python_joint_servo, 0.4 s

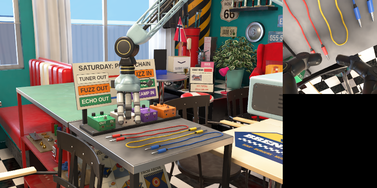R joints 14 58 35 92 -39 46 -110, 757 128 101, -7 4 -100, -84 54 8, 28, tips 0 -29 158, 30 125 157, 0 23 160, -30 125 157. Torso joints 672. Camera -167 787 436, 77 -61 -21, -62 -79 1
arm.servo_j([0.251, 1.018, 0.616, 1.607, -0.674, 0.807, -1.927])
arm.gripper.move(0.028)
arm.move_thumb(0.000, -0.029, 0.158)
arm.move_index(0.030, 0.125, 0.157)
arm.move_middle(0.000, 0.023, 0.160)
arm.move_ring(-0.030, 0.125, 0.157)
torso.move(0.672)

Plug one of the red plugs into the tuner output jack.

arm.servo_j([0.232, 1.114, 0.641, 1.514, -0.749, 0.846, -2.145])
arm.gripper.move(0.025)
arm.move_thumb(0.000, -0.027, 0.158)
arm.move_index(0.030, 0.126, 0.157)
arm.move_middle(0.000, 0.022, 0.160)
arm.move_ring(-0.030, 0.126, 0.157)
